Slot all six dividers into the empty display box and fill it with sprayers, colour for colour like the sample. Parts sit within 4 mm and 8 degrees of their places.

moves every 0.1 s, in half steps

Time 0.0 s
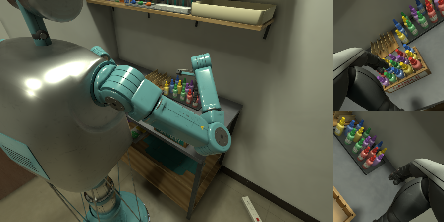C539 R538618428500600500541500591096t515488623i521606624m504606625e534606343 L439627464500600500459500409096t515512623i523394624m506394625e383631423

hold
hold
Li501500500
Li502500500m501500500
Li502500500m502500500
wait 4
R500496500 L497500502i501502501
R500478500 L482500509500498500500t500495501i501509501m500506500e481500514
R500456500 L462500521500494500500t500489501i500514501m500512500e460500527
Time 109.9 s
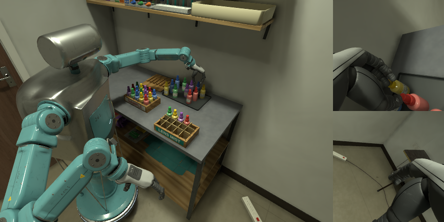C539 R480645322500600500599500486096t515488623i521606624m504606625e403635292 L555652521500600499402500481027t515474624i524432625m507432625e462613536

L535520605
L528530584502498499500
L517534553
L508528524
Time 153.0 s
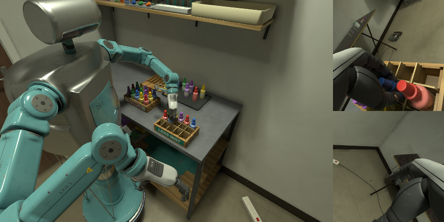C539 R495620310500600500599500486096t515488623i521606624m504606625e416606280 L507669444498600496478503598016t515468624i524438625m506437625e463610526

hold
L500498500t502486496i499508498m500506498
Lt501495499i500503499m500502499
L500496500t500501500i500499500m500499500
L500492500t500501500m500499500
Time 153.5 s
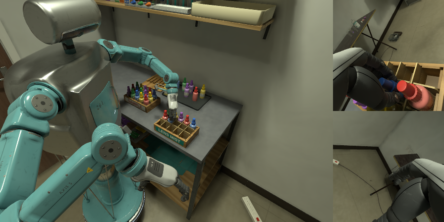C539 R495620310500600500599500486096t515488623i521606624m504606625e416606280 L507669444498600496478503598018t515469625i524437626m506437625e463610526

L500476500t500502500i499498500m500498500
L500454500t500502500i499498500m500498500
L500428500t500503500i500496500m500496500e505466508
L500412500t500503500m500497500
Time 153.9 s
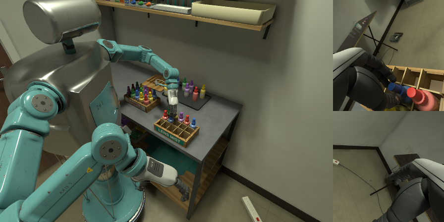C539 R495620310500600500599500486096t515488623i521606624m504606625e416606280 L507660444498600496478503598023t515472625i523434626m506434625e463606527

L500422500m500499500
L500444500
L500470500
hold
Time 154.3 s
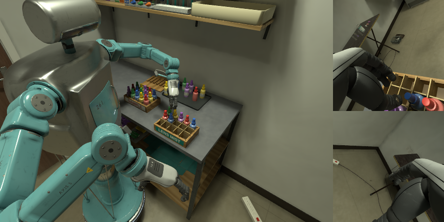C539 R495620310500600500599500486096t515488623i521606624m504606625e416605280 L507647444498600496478503598027t514474625i524432626m506433625e464602528

hold
hold
R500502500 L500500500
R500508500e502506499 L500498500e501504502
R500516500e501514497 Le504508502
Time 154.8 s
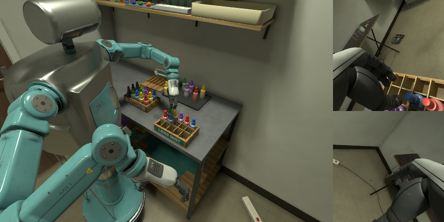C539 R495622310500600500599500486096t515488623i521606624m504606625e416606280 L507647444498600496478503598027t514474625i524432626m506433625e464602528

R500524500e501520497 Le504514502
R502528499e501524497 Le505518504
R500534500e502528496 L500498500e507524503
R501538502e501532494 Le508526502
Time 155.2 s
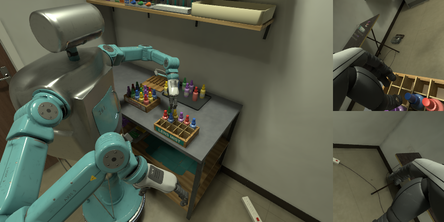C539 R495628310500600500599500486096t515488623i521606624m504606625e416611279 L507647444498600496478503598027t514474625i524432626m506433625e465606529

R500540500e501534494 Le509528504
R500540500e501534494 Le509528504
R500540500e500532496 Le510528501
R500534500e500528496 L500500500e510526501
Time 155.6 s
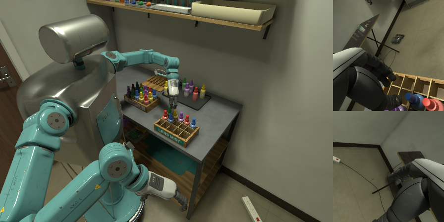C539 R496637310500600500599500486096t515488623i521606624m504606625e415618278 L507647444498600496478503598027t514474625i524432626m506433625e467612529

R500532500e500524496 Le508522502
R500526500e500520496 Le507520500
R500518500e498512497 L500500500e506514501
R497512499e496504498 Le504510500
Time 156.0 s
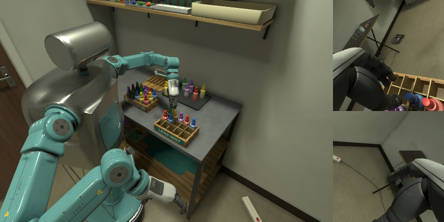C539 R496642310500600500599500486096t515488623i521606624m504606625e415622277 L507647444498600496478503598027t514474625i524432626m506433625e469616530

Re496500498
hold
hold
hold
B495503500
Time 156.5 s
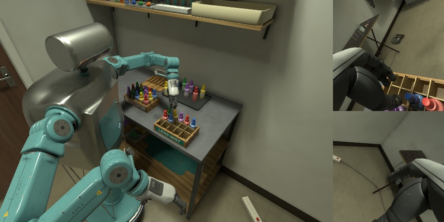C539 R495642310500600500599500486096t515488623i521606624m504606625e415622277 L507647444498600496478503598027t514474625i524432626m506433625e469616529

B484509500
B471517500
B464521500
B465520500
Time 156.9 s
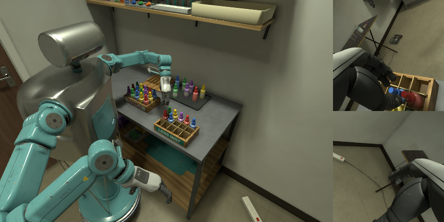C539 R483642320500600500599500486096t515488623i521606624m504606625e405622285 L495647454498600496478503598027t514474625i524432626m506433625e460616537

B475515500
B489506500
hold
hold
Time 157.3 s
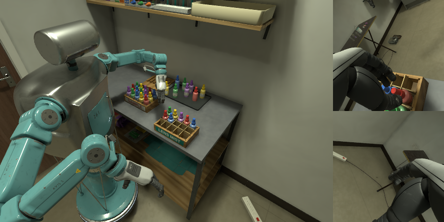C539 R480642322500600500599500486096t515488623i521606624m504606625e399622289 L491647457498600496478503598027t514474625i524432626m506433625e453616542

hold
hold
hold
hold
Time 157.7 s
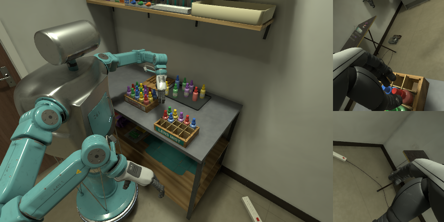C539 R480642322500600500599500486096t515488623i521606624m504606625e399622289 L491647457498600496478503598027t514474625i524432626m506433625e454616542

L507502519500482500500
L515504543500462500500
L521506560502446499500
L524506570502438499500
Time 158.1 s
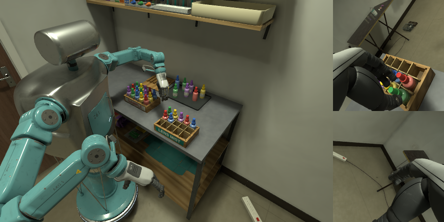C539 R480642323500600500599500486096t515488623i521606624m504606625e399622289 L495648466499600496451503587027t514474625i524432626m506433625e447614547

L527506575502432499500
L527508577503432501500
L528508579503432501500
L530508583503432501500
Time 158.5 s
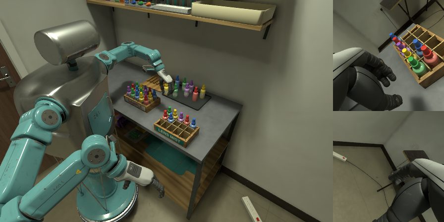C539 R480642322500600500599500486096t515488623i521606624m504606625e399622289 L500649483501600498415502553027t514474625i524432626m506433625e435609553

L532508586503432501500
L535510591503432501500
L539510601501432502500
L539512608500436500500
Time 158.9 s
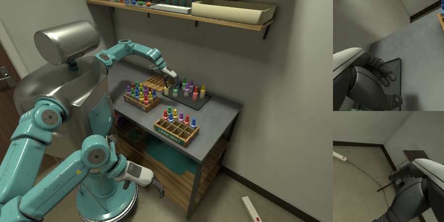C539 R480642322500600500599500486096t515488623i521606624m504606625e399622289 L508651503500600499400500507027t514474625i524432626m506433625e430606554

L542512613502444499500
L542516613503452501500
L537522602501466502500
L530528583500480500500
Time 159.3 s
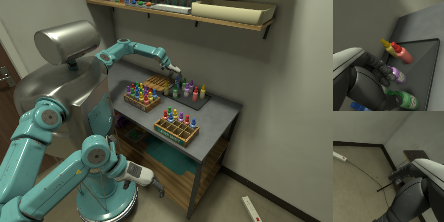C539 R480642322500600500599500486096t515488623i521606624m504606625e399622289 L516655525500600499403499476027t514474625i524432626m506433625e427605555

L517528551502492499500
L509522523
L503514505
hold
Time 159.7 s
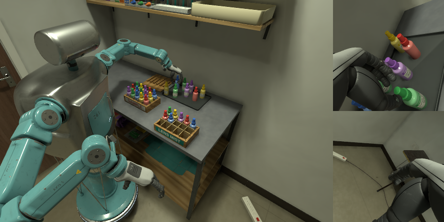C539 R480642322500600500599500486096t515488623i521606624m504606625e399622289 L518659530500600500403500474027t515474625i524432626m506433625e427605555

hold
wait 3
L502498499
hold
hold
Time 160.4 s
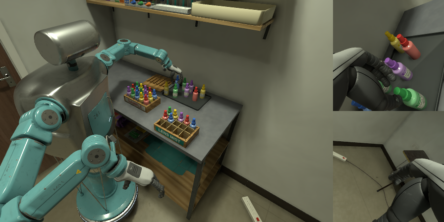C539 R480642322500600500599500486096t515488623i521606624m504606625e399622289 L518659530500600500403500475027t514474625i524432626m506433625e427606555

hold
L498530501
L498556501
L498558501
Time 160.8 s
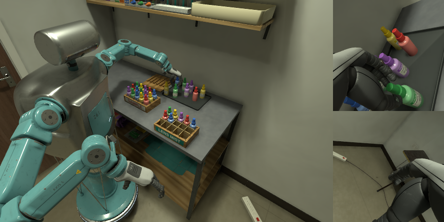C539 R480642322500600500599500486096t515488623i521606624m504606625e399622289 L517666530500600500403500475027t514474625i524432626m506433625e428606555

L500542500
L500522500
hold
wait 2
Lt501494500i500506500m500504501
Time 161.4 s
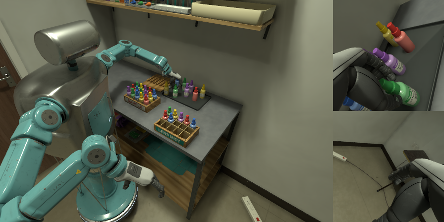C539 R480642322500600500599500486096t515488623i521606624m504606625e399622289 L518670530500600500403500475027t514474625i524432626m506433625e428608555

L500502500
Lt500494500i500507500m500505500
Lt500499499i500502499m500501499
Lt501491497i499505498m500504498
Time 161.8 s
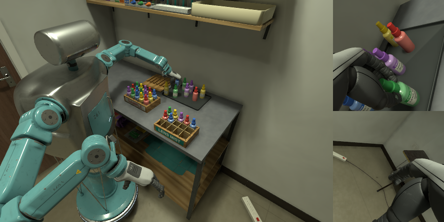C539 R480642322500600500599500486096t515488623i521606624m504606625e399622289 L518670530500600500403500475019t515470625i524437626m506437626e428608555

Lt502483495i498508497m500507497
Lt502478493i498511497m499510496
L500496500i498511496
L500476500t502479492i498512496m499510496
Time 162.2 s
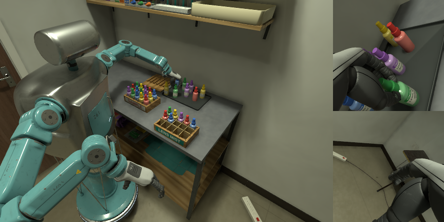C539 R480642322500600500599500486096t515488623i521606624m504606625e399622289 L517670530500600500403500475015t515468624i524437626m506437625e428608555

L500448500t502480493m500510496
L498414489500502500500
L499394475501506502500
L499394449500516500500
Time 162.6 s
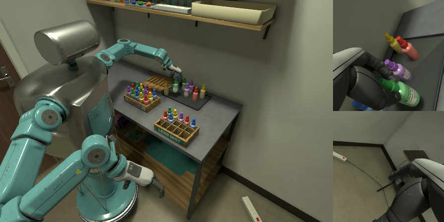C539 R480642322500600500599500486096t515488623i521606624m504606625e399622289 L517655528500600500403500476015t515468624i524438625m506438625e428605555

L498410421500530500500
L497430396500546500500
L497450377498558501500e556514480
L496470373499566503500t502481494i499511497m500509497e557512479
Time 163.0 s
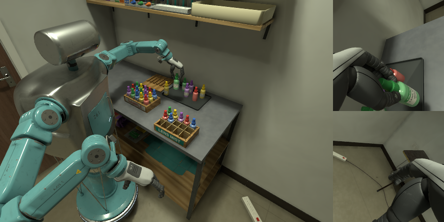C539 R480642322500600500599500486096t515488623i521606624m504606625e399622289 L517639507500600500400500507015t515468624i524438625m506438625e436608552

L496482376500570500500e562514471
L496492380500572500500
L495498381498574501500
L496502380498574501500t502483494i498509496m499508496
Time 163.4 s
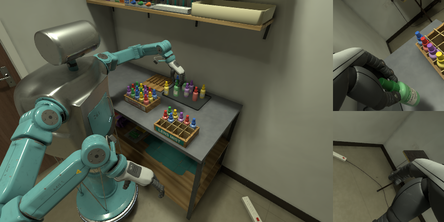C539 R480642323500600500599500486096t515488623i521606624m504606625e399623289 L516637482500600501417499556015t515468624i525438626m507437626e450612545

L498502379500572500500t502484495i498509497m499508497
L496502373500572500500m500507497
L495500371499568498500m500507497
L495500378499558498500e568506413
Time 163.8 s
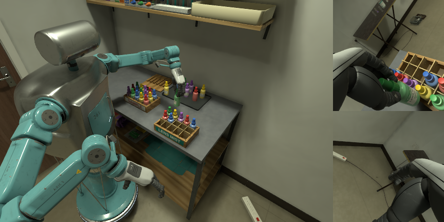C539 R480642322500600500599500486096t515488623i521606624m504606625e399623289 L516637455500600501456499590016t515468624i524438625m506437625e467616529

L496502392498544501500
L498504424498528501500
L499506456500514500500
L499502484
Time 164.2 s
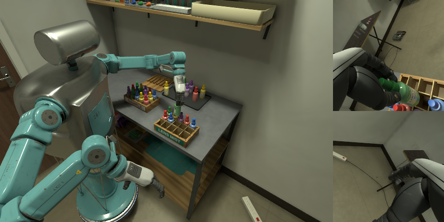C539 R480642322500600500599500486096t515488623i521606624m504606625e399622289 L515638438499600501478499598016t515468624i524438626m506437625e475617516

L500500496
L500498500499500498500
L500500500
hold
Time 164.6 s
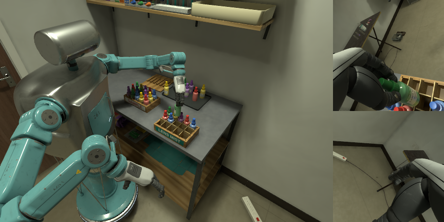C539 R480642322500600500599500486096t515488623i521606624m504606625e399622289 L515638437500600500478500598016t515468624i524438626m506437625e476617516

hold
L498518501498500501500
L498540501497500499500
L499562503497500499500
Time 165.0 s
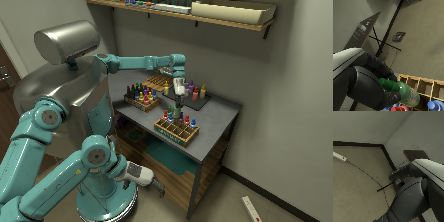C539 R480642322500600500599500486096t515488623i521606624m504606625e399622289 L515642437500600499479501598016t515468624i524438626m506438625e475619517

L501570502497500499500
L500562500
L499546498
L500542500
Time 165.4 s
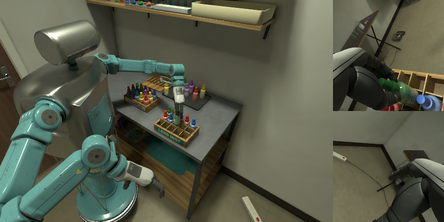C539 R480642322500600500599500486096t515488623i521606624m504606625e399622289 L515654437501600498479502598016t515468624i524438626m506438625e472625518

L500548500
L500552500
L500554500
L500544500e493512504
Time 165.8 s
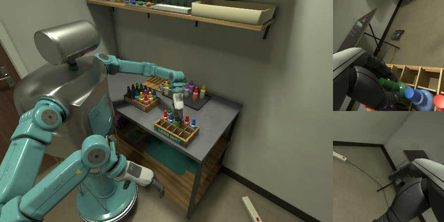C539 R480642322500600500599500486096t515488623i521606624m504606625e399622289 L515665438500600498479502598016t515468624i524438626m506438625e470630519

L500528500
L500512500
hold
hold
Lt502488496i498507498m500505498
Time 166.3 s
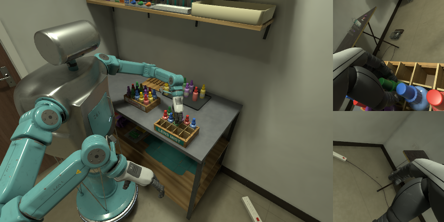C539 R480642322500600500599500486096t515488623i521606624m504606625e399622289 L515669437501600498479502598016t515468624i524438626m506438625e470631519

L500498500t500496499i499502499m500502499
L500496500t500501500i500499500m500499500
L500492500t500501500m500499500
L500472500t500501500i500498500m500498500
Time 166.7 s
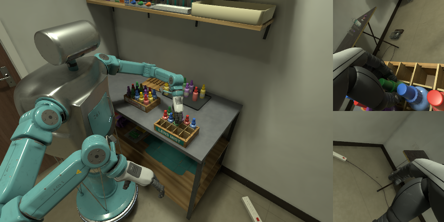C539 R480642322500600500599500486096t515488623i521606624m504606625e399622289 L515668437501600498479502598019t515470625i524436626m506436626e470631519

L499450503t500502500i500498500m500498500
L503434512500496500500t500504500i500496500m500496500
L509432530500490500500m500497500
L518448567500478500500
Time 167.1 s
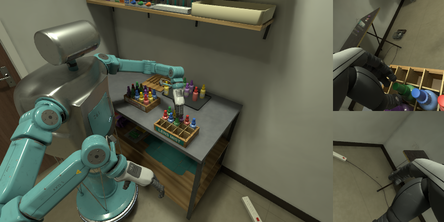C539 R480642322500600500599500486096t515488623i521606624m504606625e399622289 L516656440501600498475502597026t515473625i524432626m506432626e471626521

L527468604500464500500
L533484625501448502500
L535492629501438502500
L535500629501432502500
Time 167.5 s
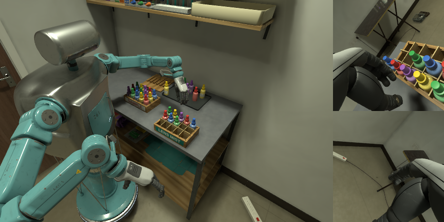C539 R480642323500600500599500486096t515488623i521606624m504606625e399622289 L522651464501600499444501583028t515474625i524432626m506432626e460621535

L534500627500428500500e441470557
L533500625502428499500
L534500623503428501500
L535502624501428502500
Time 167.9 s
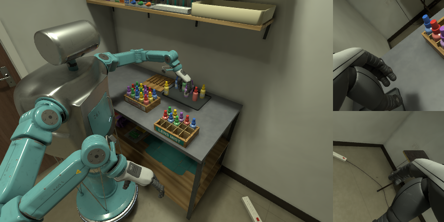C539 R480642323500600500599500486096t515488623i521606624m504606625e399622289 L529652491501600500410501543028t515474625i524432626m506432626e450616545

L535500629500428500500
L534502632500432500500
L534506627501440502500
L531520615501452502500
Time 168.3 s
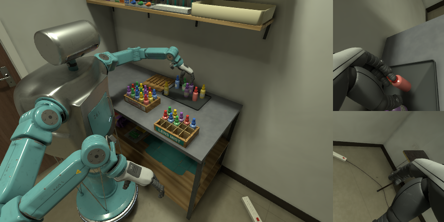C539 R480642323500600500599500486096t515488623i521606624m504606625e399622289 L536652518500600499400500496028t515474625i524432626m506432626e445614547

L527530596502464499500
L516534560502480499500
L509528525
L503518505
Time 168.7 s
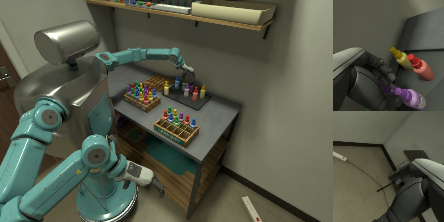C539 R480642323500600500599500486096t515488623i521606624m504606625e399622289 L539658532500600500402500479028t515474625i524432626m506432626e445616547

hold
hold
hold
L498528501
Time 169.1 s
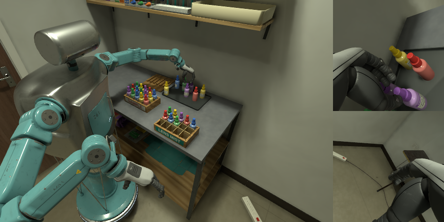C539 R480642322500600500599500486096t515488623i521606624m504606625e399622289 L540659532500600500402500479028t515474625i524432626m506432626e445616547

L497556502
L497558502
L500542500
L499522498
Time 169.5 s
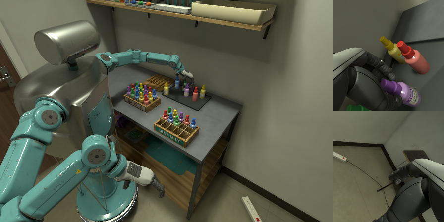C539 R480642322500600500599500486096t515488623i521606624m504606625e399622289 L539670533500600500402500479028t515474625i524432626m506432626e445619547

L499508498
L500500500500498500500
hold
hold
L500500500t500494500i499506500m500506500
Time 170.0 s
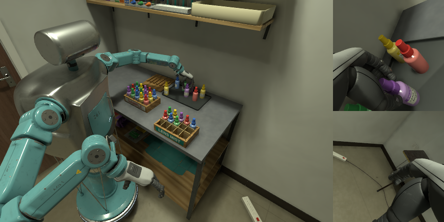C539 R480642322500600500599500486096t515488623i521606624m504606625e399622289 L539670533500600500402500478028t515474625i524432626m506432626e445619547

L500502500
Lt500494500i500507500m500506500
Lt500499500i500502500
Lt501491497i499505498m500504498
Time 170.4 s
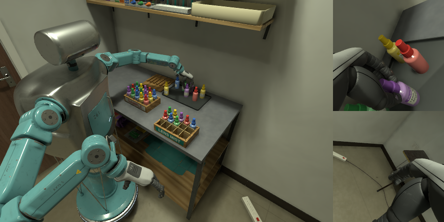C539 R480642322500600500599500486096t515488623i521606624m504606625e399622289 L539670533500600500402500478018t515471625i524437626m506437626e445619547

Lt502483494i498508497m500507496
Lt502480493i498509497m499508496
L500496500t502480493i499510497m499509496
L500478500t502480493i499511496
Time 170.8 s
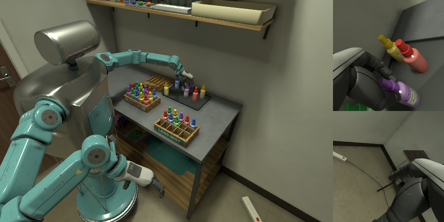C539 R480642322500600500599500486096t515488623i521606624m504606625e399622289 L539670533500600500402500478015t515468624i524437626m506438625e445619547

L500452500t502480493m500510496
L499420491500502500500i498511496e502474503
L497400480500506500500e506472501
L493398458500512500500e512476497
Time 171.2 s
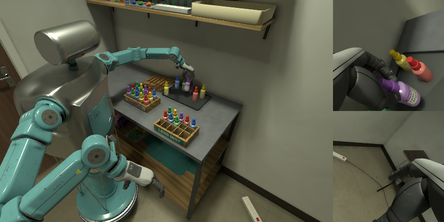C539 R480642322500600500599500486096t515488623i521606624m504606625e399622289 L539653530500600500402500481015t515468624i524438625m506438625e445615547

L488410432500520500500e515484493
L485428408500534500500e523488488
L484444390500544500500
L480464381500554500500
